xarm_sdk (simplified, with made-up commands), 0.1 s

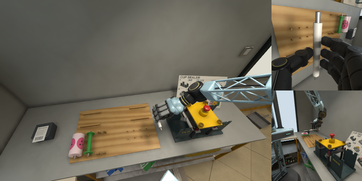R 365 436 265, -55 40 -73, -60 43 68, 14, tips 0 -19 176, 30 17 178, 0 18 178, -30 18 178. Base. Head 46 46. Camera -4 261 898, 48 50 -72, 72 -70 0
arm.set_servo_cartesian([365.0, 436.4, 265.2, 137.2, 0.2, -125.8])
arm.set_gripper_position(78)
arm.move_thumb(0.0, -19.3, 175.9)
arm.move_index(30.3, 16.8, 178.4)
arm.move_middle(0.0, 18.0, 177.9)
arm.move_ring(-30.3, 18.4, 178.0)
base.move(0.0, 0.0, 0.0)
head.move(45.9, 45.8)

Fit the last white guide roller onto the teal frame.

arm.set_servo_cartesian([409.1, 407.8, 282.3, 134.7, 0.1, -125.3])
arm.set_gripper_position(0)
arm.move_thumb(0.0, -11.9, 173.4)
arm.move_index(30.3, 11.9, 177.1)
arm.move_middle(0.0, 15.2, 177.1)
arm.move_ring(-30.3, 14.7, 176.9)
head.move(45.8, 45.8)
